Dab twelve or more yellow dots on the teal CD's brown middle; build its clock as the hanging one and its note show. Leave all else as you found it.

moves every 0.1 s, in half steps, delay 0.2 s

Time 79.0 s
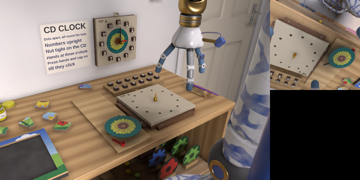C527 R537568417501600500416500447142t500418647i571541647m429541647e556501338

hold
R490496503502504504500
R473492508505512508500
R455490511511524517500
R445488512518538525500
R441486514524546532500
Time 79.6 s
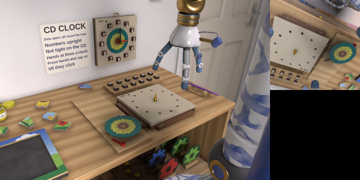C527 R533567418497600503413498451142t500418647i571541647m429541647e556501338

R439484514528548532500
R439486512530548530500
R439486512532548526500
R445488512529540520500
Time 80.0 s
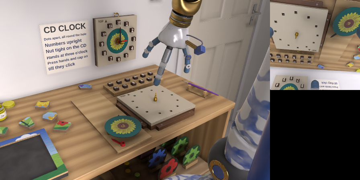C527 R520565422481595524403485480142t500418647i571541647m429541647e559501331

R451490509519524513500
R468492506512512507500
R486496503
hold
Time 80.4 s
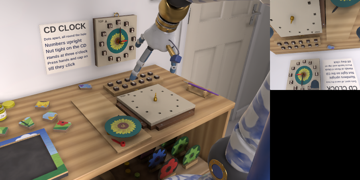C527 R509562424477587544403475500142t500418647i571541647m429541647e560503324

hold
hold
hold
hold
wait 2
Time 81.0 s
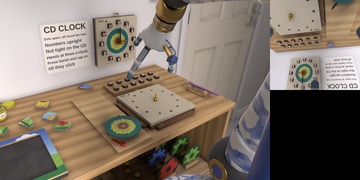C527 R509562425477586546403474500142t500418647i571541647m429541647e560503323

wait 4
R508504507t500503500i497498500m503498500
R517508513t500509500i492496500m508496500
R521510518498498500500t500512500i490494500m510494500
R521510518t500510500i491495500m509495500
R527514522496494498500t500508500i491495500m509495500
R534516528494490498500t500506500i491495500m509495500
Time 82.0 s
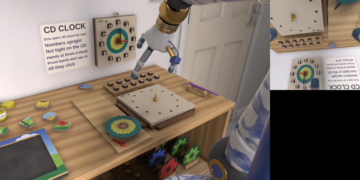C527 R511563427477586545403474500131t500427647i563537647m437537647e560502325

R540520535494488498500t500505500i491495500m509495500
R540520533494486498500t500506500i491495500m509495500
R542520533492484497500t500507500i491494500m509494500
R542520535492484495500t500508500i491494500m509494500
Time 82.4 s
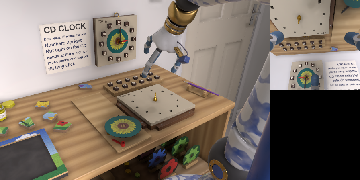C527 R518567432476588540403476495108t500436647i553531647m447531647e559501330

R543522537490484495500t500508499i490494499m510494499
R541520537490482495500t500508499i490494495m510494495
R541520537492482493500t500508500i489494491m510494491
R543522537492482493500t500508500i489494487m511494487
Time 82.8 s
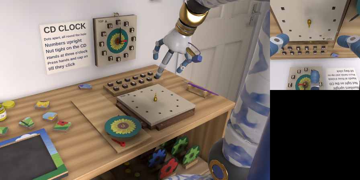C527 R527571439473591532404477485085t500445647i542524647m458524647e556501340

R543522537492482493500t500511495i490495490m510494490
R543522537492482493500t500512491i491495494m510495494
R542522535492484493500t500511488i491495498m509495498
R541522537492484493500t500512491i495497500m505497500
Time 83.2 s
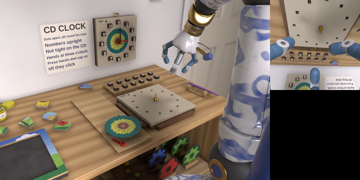C527 R535576446473594522406480473057t500456645i528516634m472516634e550501353

R541522537492482493500t500509495i496497500m504497500
R543522537492482493500t500507498i497498500m503498500
R544522535492482493500t500505499
R542520535495482492500t500505500
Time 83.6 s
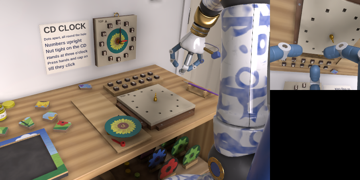C527 R544580454475596513409482462035t500471633i520512633m480512633e547505366

R541522537495482492500t500505500
R541522537495482492500t500503499i498499499m502499499
R541522537495482492500t500506497i492496496m508496496
R542520535495482492500t500501499i498499499m502499499
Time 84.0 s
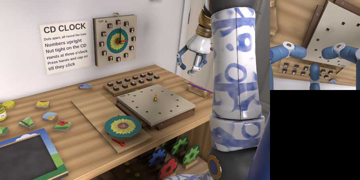C527 R553585461479598505414484451027t500477633i518510633m482510633e547510380

R542522535495484492500t500500501i502501501m498501501
R542522535495484492500
R540522535497484492500
R536522535498488494500
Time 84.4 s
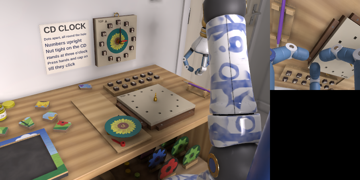C527 R562589468485599498420486441020t500480632i515509631m485508631e549518392

R536522533498490494500
R534524532498490494500
R522526528498492496500
R511526521
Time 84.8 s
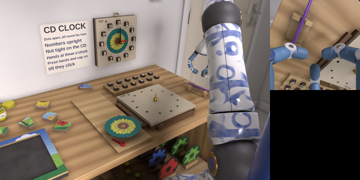C527 R570594475490599494426488434025t500479633i518510632m482510632e552526401

R503526518
R501526518
R499524514
R497518510
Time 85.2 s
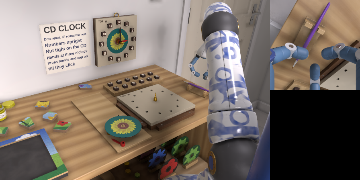C527 R573600480492599492428489431025t500479633i518510632m482510632e554533407

R495514508
R495514508
hold
hold
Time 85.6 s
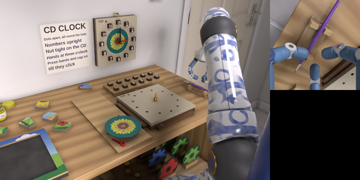C527 R573604482492599492428489432025t500479633i518510632m482510632e555536409

hold
R498514498
R496528498500500498500
R496536498500498498500
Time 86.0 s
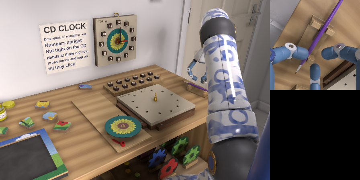C527 R573605483492599493428489432025t500479633i518510632m482510632e554537410

R498534498
R500530498
R500522498
R500512500
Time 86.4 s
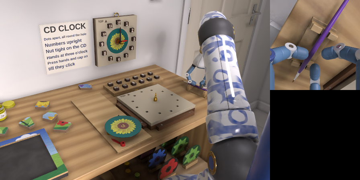C527 R572612483493599492428490431025t500479633i518510632m482510632e554537410

hold
hold
hold
Rt500505500i496498500m504498500
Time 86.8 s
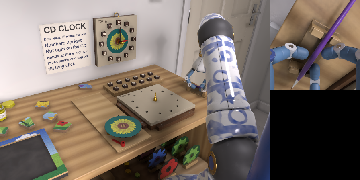C527 R572615483493599492428490431025t500479633i518510632m482510632e553538410

hold
Rt500505500i496498500m504498500
Rt500504500i496497500m504498500
Rt500504500i496497500m504498500
Rt500499500i496497500m504497500
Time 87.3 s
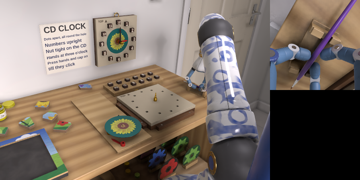C527 R572615483493599493428490431017t500484633i515509633m485508633e553537410

Ri495497500m504497500
Ri495497499m505497499
Ri500500499m505497499
Rm505497499
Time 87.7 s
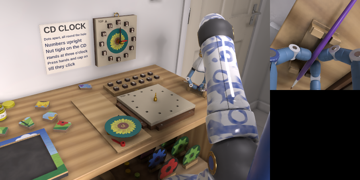C527 R572615483493599493428490431012t500484633i511507633m489507633e553537410

Rm504497500
Rt500502498i498498499m501498498
Rt500505497i495496497m503497496
hold
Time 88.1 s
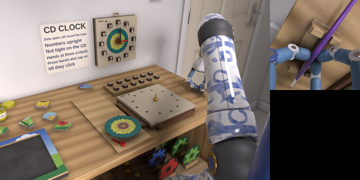C527 R572615483493599493428490431009t500483633i510507632m494505633e553537410

Ri496497498
hold
hold
Ri498498499
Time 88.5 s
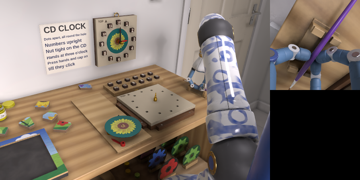C527 R572615483493599493428490431006t500484632i508505631m494505632e553538410

R500490500
R500470500
R498442500
R498414500e499488490
R482404495e491482487
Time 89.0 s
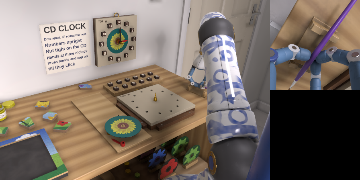C527 R572611483493599493428490431006t500484632i507505632m494505632e554537410

R451408486500502500500m502496498
R419430476498506498500
R396458471494514496500
R384480470490524493500
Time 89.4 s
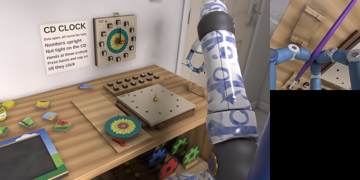C527 R565592481493600493428491432006t500484633i507505632m494505632e551532407

R380490469487534491500
R378492467485542491500
R382492468483546491500
R382492468481548491500e443526506
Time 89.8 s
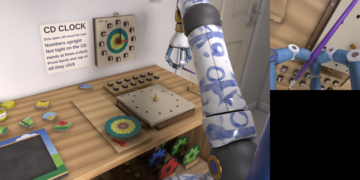C527 R542588474497599488415491448006t500484633i507505632m494505632e540527401

R382494466478548492500
R382494462478550494500
R387492458478550498500
R389492456478550500500
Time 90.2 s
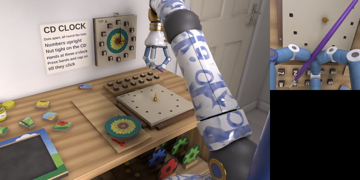C527 R517586467498597475402493481006t500484633i507505632m494505632e528531401

R389492456478548502500
R389492454478550502500
R389494456478550504500
R388492462477550508500
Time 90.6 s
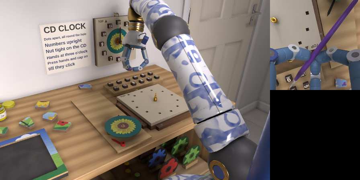C527 R493584457488593464402494517006t500484633i507505632m494505632e521535401

R386492470479550511500
R381492476479550511500e473510490
R379492479481550513500
R379492485481550515500
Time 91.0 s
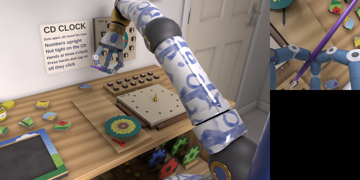C527 R469583449471586458414495551006t500484633i507505632m494505632e516536400

R379492485483550517500
R377492483485552519500
R379492479487552519500
R381492476489552519500
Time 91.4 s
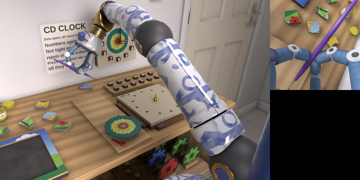C527 R443581445449577461437497578006t500484633i507505632m494505632e510538397

R384492474491552519500e474464438
R386492470492552522500e475466432
R384494468494552522500
R386494468499550520500
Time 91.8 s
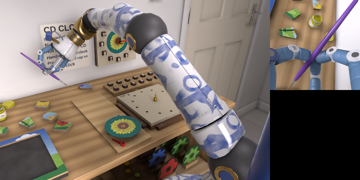C527 R417579440429566477469499595006t500484633i507505632m494505632e505532387

R386492468499546520500
R388494468501538518500
R388494470501530514500
R396496473501522508500
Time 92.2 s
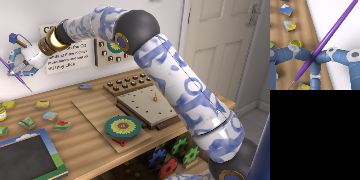C527 R392578433416555500501500600006t500484633i507505632m494505632e499528374

R409498480502512506500
R437508487504506504500
R468522496
R492524501i499497498m502496498
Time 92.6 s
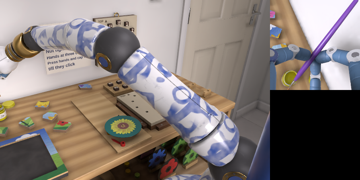C527 R372577428415551511513501599006t500484633i507505632m494504632e489536369

hold
R502504502
hold
hold
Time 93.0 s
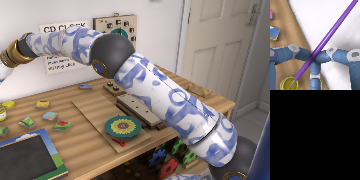C527 R369581427414550512514499599006t500484633i508505631m494504632e487540370

R496516506
R493534508504498502500
R495548508e491516507
R500548502506496502500
R500544500
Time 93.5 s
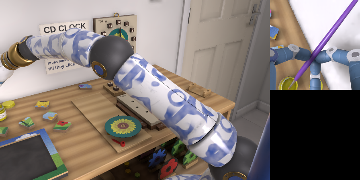C527 R369584428414549512513499599006t500484633i508505631m494504632e486541371

R502536500504498502500
R502520500
hold
R500500500
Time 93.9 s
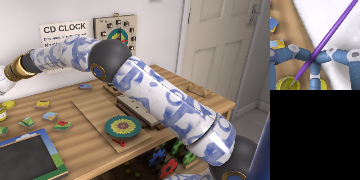C527 R368593429413547512511496599006t500484633i508505631m494504632e485543372

hold
hold
hold
hold
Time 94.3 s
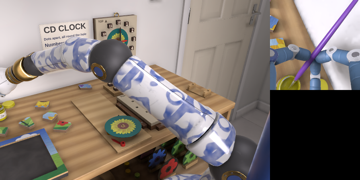C527 R368594429413547512511495599006t500484633i508505631m494504632e485544373

R500478498
R500454498
R510430497
R527422494
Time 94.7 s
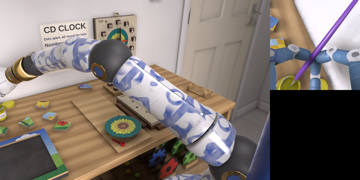C527 R368593429413547512511495599006t500484633i508505631m494504632e486543373

R561440488498500496500
R594472481498500494500
R610494474499500490500
R616500472499500488500e569426463
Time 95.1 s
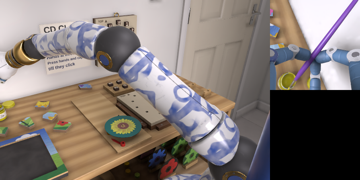C527 R374580427413548512511496599006t500484633i508505631m494504632e491534369

R612502474497498486500
R614504474497500484500
R614504476497500484500
R614502474497498484500
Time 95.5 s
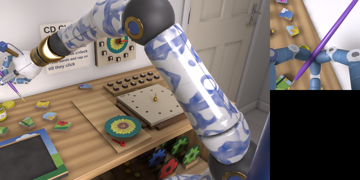C527 R397579422416553512511496599006t500484633i508505631m494504632e506517362

R614504476497498484500
R612504474497500484500
R612504474497500484500
R612502476497498486500
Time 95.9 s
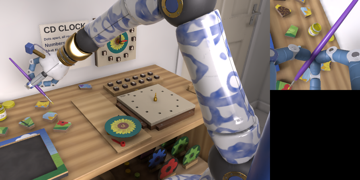C527 R421579417422562511510496599006t500484633i508505631m494504632e521508356

R614502476497498486500
R614504476497500484500
R608508476497500486500
R596516479497500488500
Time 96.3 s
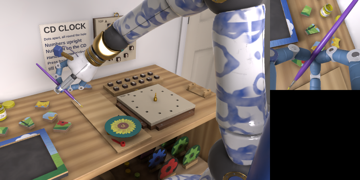C527 R444580412428568510510496599006t500484633i508505631m494504632e538502350

R569534487
R541550493
R518552497500500496500
R508540499
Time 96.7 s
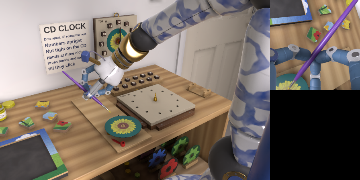C527 R464583407433573509510497599006t500484633i508505631m494504632e552501345

R502522500
hold
hold
hold
